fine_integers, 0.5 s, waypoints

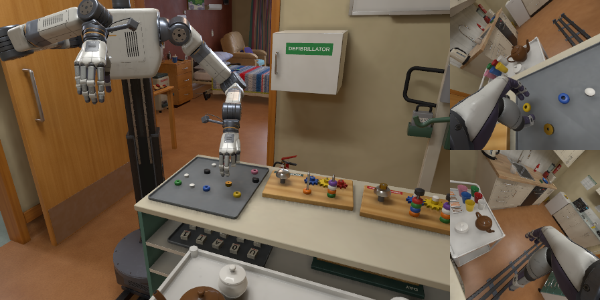R 625 21 447, 0 0 -100, 100 0 0, 96, tips 15 -12 123, 21 106 124, 4 106 125, -13 107 122, -28 104 102. L 438 370 99, 0 1 -100, -97 23 0, 41, tips 15 -19 124, 24 -75 126, 6 -75 125, -10 -41 66, -22 -39 60. Base. Camera 1532 250 640, -92 10 -39, 12 99 -2
62462,2063,44662,22208,22217,-5,9600,1495,-1202,12307,2111,10563,12424,395,10632,12533,-1255,10667,12163,-2812,10436,10223,43809,36952,9857,-19421,24634,60,4112,1481,-1872,12424,2384,-7488,12577,587,-7479,12531,-977,-4052,6582,-2172,-3923,5954,0,0,0

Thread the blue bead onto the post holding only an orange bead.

62455,2058,44678,22207,22218,1,9600,1492,-1201,12307,2113,10562,12425,393,10631,12533,-1256,10666,12164,-2813,10435,10223,41545,29485,5042,-17447,26124,25,4092,1490,-1870,12425,2385,-7470,12575,584,-7509,12532,-980,-4043,6507,-2157,-3924,5966,-1,-1,1
